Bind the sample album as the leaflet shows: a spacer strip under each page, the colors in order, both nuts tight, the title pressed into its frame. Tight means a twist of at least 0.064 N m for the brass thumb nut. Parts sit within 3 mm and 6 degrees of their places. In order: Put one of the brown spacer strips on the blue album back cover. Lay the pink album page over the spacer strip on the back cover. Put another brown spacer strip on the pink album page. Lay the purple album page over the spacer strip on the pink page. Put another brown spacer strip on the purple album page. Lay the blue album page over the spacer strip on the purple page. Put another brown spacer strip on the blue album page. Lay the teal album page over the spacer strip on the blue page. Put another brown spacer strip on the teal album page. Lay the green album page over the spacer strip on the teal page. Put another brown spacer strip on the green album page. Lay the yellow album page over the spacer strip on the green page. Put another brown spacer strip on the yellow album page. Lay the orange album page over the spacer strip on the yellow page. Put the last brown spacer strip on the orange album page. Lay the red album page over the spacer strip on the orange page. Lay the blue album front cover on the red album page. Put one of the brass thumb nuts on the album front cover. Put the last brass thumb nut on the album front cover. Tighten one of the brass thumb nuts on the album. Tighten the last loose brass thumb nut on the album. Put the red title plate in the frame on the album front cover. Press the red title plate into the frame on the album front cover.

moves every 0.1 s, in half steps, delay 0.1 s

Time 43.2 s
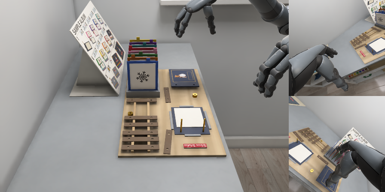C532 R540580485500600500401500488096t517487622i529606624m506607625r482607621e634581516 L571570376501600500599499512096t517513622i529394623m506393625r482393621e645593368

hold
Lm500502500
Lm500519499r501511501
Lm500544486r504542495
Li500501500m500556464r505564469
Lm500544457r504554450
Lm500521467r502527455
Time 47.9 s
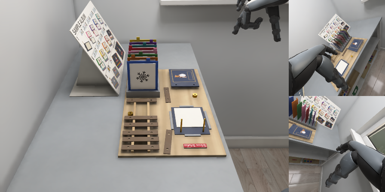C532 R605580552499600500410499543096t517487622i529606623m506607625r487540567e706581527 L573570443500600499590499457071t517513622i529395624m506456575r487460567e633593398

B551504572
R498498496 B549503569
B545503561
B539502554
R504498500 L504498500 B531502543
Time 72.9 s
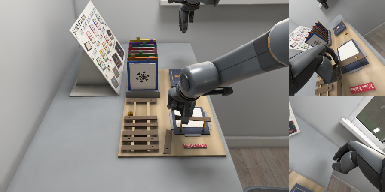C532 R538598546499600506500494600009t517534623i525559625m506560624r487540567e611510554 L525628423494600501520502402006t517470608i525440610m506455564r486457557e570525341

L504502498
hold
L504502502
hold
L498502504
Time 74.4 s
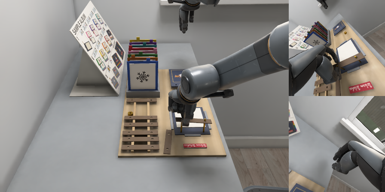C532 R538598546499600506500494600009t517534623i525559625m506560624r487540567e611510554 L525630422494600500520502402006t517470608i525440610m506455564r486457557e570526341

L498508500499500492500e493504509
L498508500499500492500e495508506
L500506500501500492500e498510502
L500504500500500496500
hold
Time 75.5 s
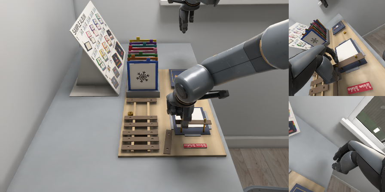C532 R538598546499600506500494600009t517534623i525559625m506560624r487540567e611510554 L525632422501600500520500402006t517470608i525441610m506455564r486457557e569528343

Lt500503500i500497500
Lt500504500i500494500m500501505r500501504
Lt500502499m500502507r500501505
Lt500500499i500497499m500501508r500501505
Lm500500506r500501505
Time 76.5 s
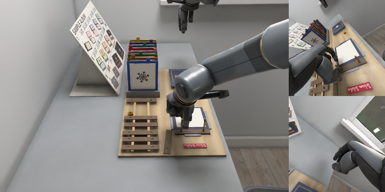C532 R536597543499600506500494600009t517534623i525559625m506560624r487540567e609510553 L525632423501600500520500402011t517473607i526435609m506456574r487460566e569528343

R452482415e436488453 L498488498
R448480412e435494447 L500484498
R446482416e437500445 L494480499
R440486420e438504439 L478478500
R433492425e440510436 L452490497
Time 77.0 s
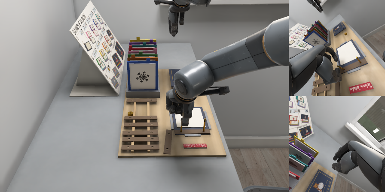C532 R523592522499600506500494600009t517534623i525559625m506560624r487540567e592508540 L525628422501600501520500402011t517473607i526435609m506456575r487460567e570526342

R429494429e443518432 L428508495500500498500
R424496432500498500500e447522428 L412518495
R422498436e451524423 L406522495
R435508447 L406520495
R457520466 L408520495500500500500
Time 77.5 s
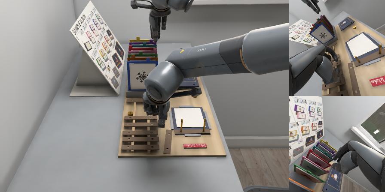C532 R504591502500600506499494600009t517534623i525559625m506560624r487540567e576513520 L505630421502600501520500402011t517473607i526435609m506456575r487460567e565537348

R478524484 L422522494
L442524496498500500500
R500502500 L466518497
L486508497
L496502498
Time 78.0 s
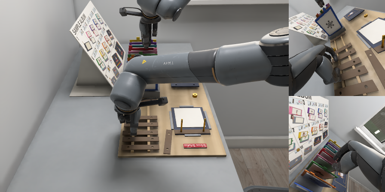C532 R498595497500600506499494600009t517534623i525559625m506560624r487540567e572518513 L487636420503600500519500402011t517473607i526435609m506456575r487460567e561550364

hold
hold
hold
hold
R500500500
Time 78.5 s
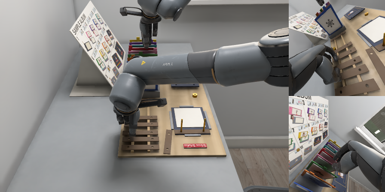C532 R498595497499600506499494600009t517534623i525559625m506560624r487540567e572518513 L487637420502600500519500402011t517473607i526435609m506456575r487460567e561550364

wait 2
R500502500
R500506502
R500510502
R500510502
R500510502498500502500
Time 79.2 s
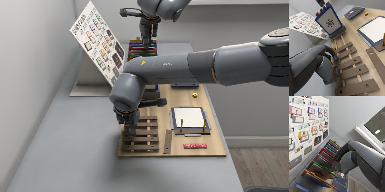C532 R497596497499600506499494600009t517534623i525559625m506560624r487540567e572519513 L487636419502600500519500402011t517473607i526435609m506456575r487460567e561550364

R500510502
R500510502
R500510502
R500510500
R500510500
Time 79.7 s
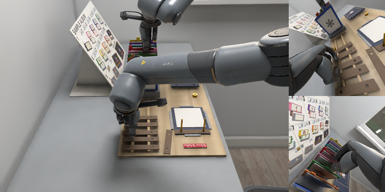C532 R497599498499600505499495600009t517534623i525559625m506560624r487540567e572520514 L487636419502600500519500402011t517473607i526435609m506456575r487460567e561550364

R500510500
R500512500
R500510500
R502510502
R502508502
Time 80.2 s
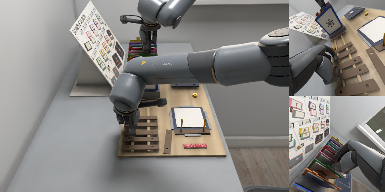C532 R497602498499600505499495600009t517534623i525559625m506560624r487540567e572522513 L487636419502600500519500402011t517473607i526435609m506456575r487460567e561550364

R500500500
R500500498
hold
hold
hold
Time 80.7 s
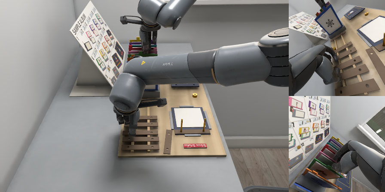C532 R497602498499600505499495600009t517534623i525559625m506560624r487540567e572522513 L487637420502600500519500402011t517473607i526435609m506456575r487460567e561550364

hold
hold
hold
R500490500
R502480498
R502482498
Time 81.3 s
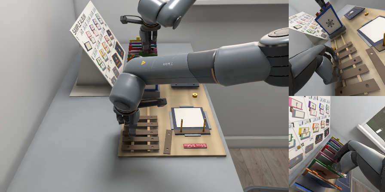C532 R497601498499600505499495600009t517534623i525559625m506560624r487540567e572522513 L487637419502600500519500402011t517473607i526435609m506456575r487460567e561550364

hold
hold
hold
hold
hold
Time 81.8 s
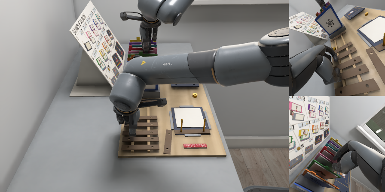C532 R497599498499600505499495600009t517534623i525559625m506560624r487540567e572521514 L487636419502600500519500402011t517473607i526435609m506456575r487460567e561550364

hold
R500500500
R498502498
R498506498
R500508500
R502510500
R500510500
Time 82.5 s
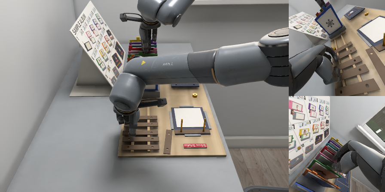C532 R497600498499600505499495600009t517534623i525559625m506560624r487540567e572522513 L487636419502600500519500402011t517473607i526435609m506456575r487460567e561550364

R500510500
R500510502
R500508502502500500500
R500506504
R502506504502500500500
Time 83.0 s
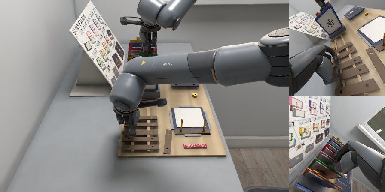C532 R497603498499600506499494600009t517534623i525559625m506560624r487540567e571523513 L487636419502600500519500402011t517473607i526435609m506456575r487460567e561550364

R502506504502500500500
R500506502502500500500
R500506502502500500500
R500506502
hold
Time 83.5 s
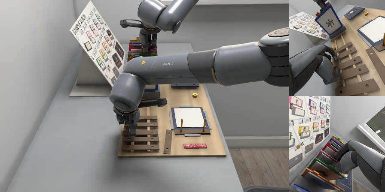C532 R497604499499600508499492600009t517534623i525559625m506560624r487540567e571524512 L487636419502600500519500402011t517473607i526435609m506456575r487460567e561550364

hold
Rt500502500i500498500m500498500
Rt500504500i500495500m500496500
Rm500495500
Rt500504500i500495500m500495500
Rt500499500i500499500m500495500
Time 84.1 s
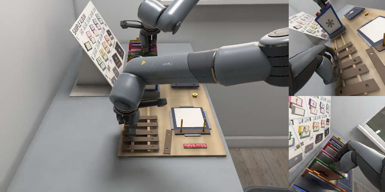C532 R497605499499600508499492600003t517537623i524556625m506557624r487540567e571525512 L487636419502600500519500402011t517473607i526435609m506456575r487460567e561550364

Rt500503499i500498499m500499499
Rt501510497i500495498m500497498r500500498
Rt502518494i499492497m500495497r500500497
Rt502518493m500493496
Ri499490496m500492496r500500497
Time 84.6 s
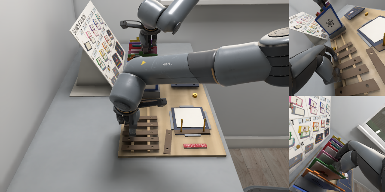C532 R497605499499600508499492600000t517538623i524555625m506555624r487540565e571525512 L487636419502600500519500402011t517473607i526435609m506456575r487460567e561550364

Rr500500497
hold
Rr500500497
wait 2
R502476500r500501497
R504452498
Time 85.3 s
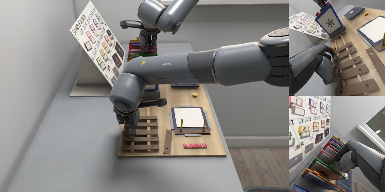C532 R497605499499600508499492600000t517539623i524554624m506554624r487540560e571525512 L487636419502600500519500402011t517473607i526435609m506456575r487460567e561550364

R518446500
R540456500e518456526
R570474501r500501499
R595492499
R605502496496502498500
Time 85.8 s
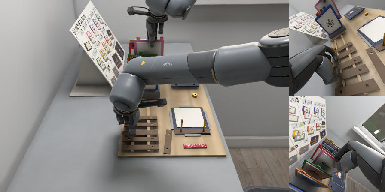C532 R505594499498600508499492600000t517539623i524554624m506554624r487541557e575515519 L487637419502600500519500402011t517473607i526435609m506456575r487460567e561550364

R599504492488502499500e539474552
R570508485478500498500
R536514478468500497500
R517516474462500498500
R511516473462500498500
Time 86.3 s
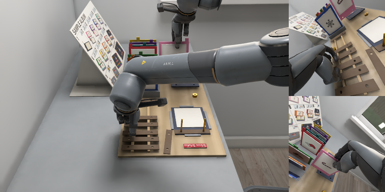C532 R526596495498600493499507600000t517539623i524554624m506554624r486542556e585510533 L487636420502600500519500402011t517473607i526435609m506456575r487460567e560550364

R509514475462500498500
R511514473462500500500
R511514473462500500500
R511516475462500500500
R509518475462500500500
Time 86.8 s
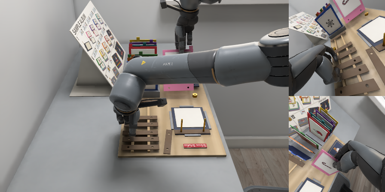C532 R529600487499591459499541591000t517539623i524554624m506554624r486542556e591514542 L487636419502600500519500402011t517473607i526435609m506456575r487460567e561550364

R509516473464500500500e522510522
R511516473464500500500
R511516473462498500500
R511518475462500500500
R511518473462500500500
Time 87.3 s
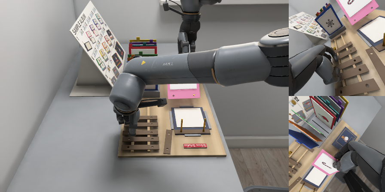C532 R532604478500571430499570571000t517539623i524554624m506554624r486542556e597518549 L487636419502600500519500402011t517473607i526435609m506456575r487460567e561550364

R511520473462500500500
R509520473464500500500
R511520471464500500500
R511522469464500500500
R507526467472500499500
